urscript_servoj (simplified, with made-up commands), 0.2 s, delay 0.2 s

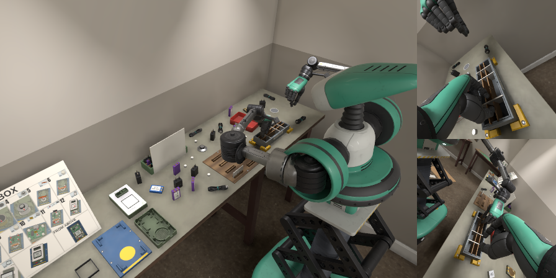R joints 126 76 -119 91 -41 78 99, 462 -331 173, 1 11 -99, 4 99 11, 3, tips 15 34 124, 16 60 125, 6 43 74, -10 40 66, -22 39 60. L joints 89 11 -92 80 90 -47 -15, 490 -155 54, 1 -2 -100, -17 99 -2, 12, tips 15 -26 124, 15 -64 126, 7 -43 74, -10 -41 66, -21 -39 59. Torso joints 221. Base. Camera -204 863 964, 58 -52 -62, -67 -74 0
right: servoj([2.2017, 1.3350, -2.0823, 1.5827, -0.7151, 1.3578, 1.7285])
right: rq_move(246)
right: set_thumb([0.015, 0.034, 0.124])
right: set_index([0.016, 0.060, 0.125])
right: set_middle([0.006, 0.043, 0.074])
right: set_ring([-0.010, 0.040, 0.066])
right: set_little([-0.022, 0.039, 0.060])
left: servoj([1.5460, 0.1989, -1.6056, 1.3966, 1.5684, -0.8178, -0.2608])
left: rq_move(223)
left: set_thumb([0.015, -0.026, 0.124])
left: set_index([0.015, -0.064, 0.126])
left: set_middle([0.007, -0.043, 0.074])
left: set_ring([-0.010, -0.041, 0.066])
left: set_little([-0.021, -0.039, 0.059])
set_torso([0.221])
set_base([0.000, 0.000, 0.0000])

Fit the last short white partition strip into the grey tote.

right: servoj([2.1994, 1.3342, -2.0833, 1.5802, -0.7139, 1.3571, 1.7254])
right: rq_move(247)
right: set_thumb([0.015, 0.034, 0.125])
right: set_middle([0.007, 0.043, 0.074])
right: set_little([-0.021, 0.039, 0.060])
left: servoj([1.5047, 0.3720, -1.4726, 1.4659, 1.8504, -1.1014, -0.8556])
left: rq_move(229)
left: set_thumb([0.015, -0.029, 0.124])
left: set_index([0.015, -0.064, 0.125])
left: set_ring([-0.010, -0.041, 0.065])
left: set_little([-0.022, -0.039, 0.059])
set_base([0.000, 0.000, 0.0001])
